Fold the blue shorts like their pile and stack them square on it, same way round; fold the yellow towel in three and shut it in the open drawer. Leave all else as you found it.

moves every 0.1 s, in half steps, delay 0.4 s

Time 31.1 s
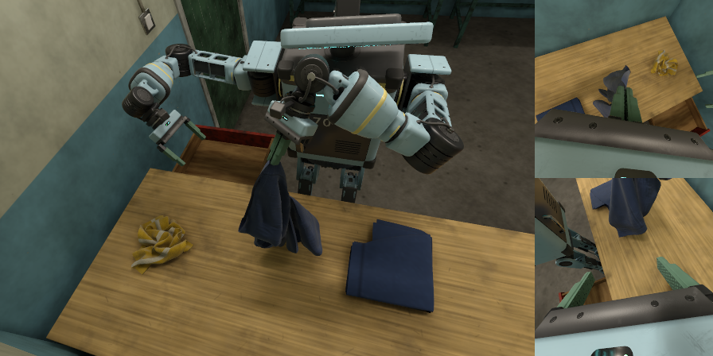C553 R423682413561574471457499410110e405655503 L490641362456582464436500577003e578634362

L499500498
R502500499 L501500497
L501500497
hold
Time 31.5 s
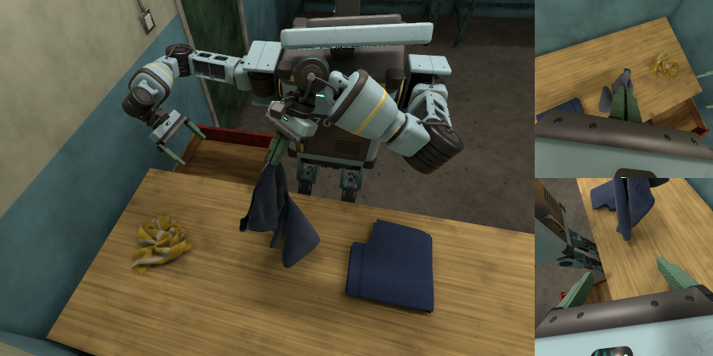C553 R423682413561574471457500410110e404655503 L490641362456582464436500577003e578634362

hold
L501498502498500501500
hold
L500500500
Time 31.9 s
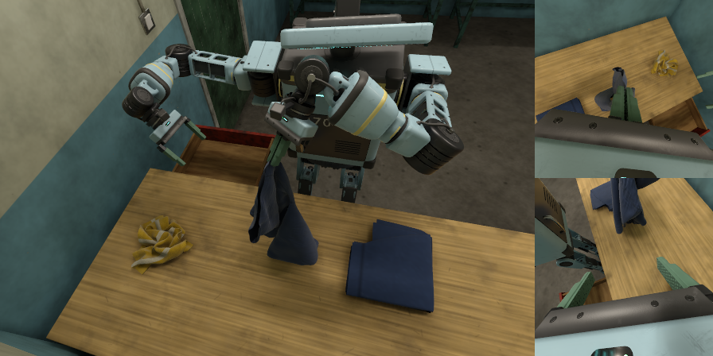C553 R423682412561574471457500410110e404655503 L490641362456582464436499577003e578634362

hold
hold
hold
hold
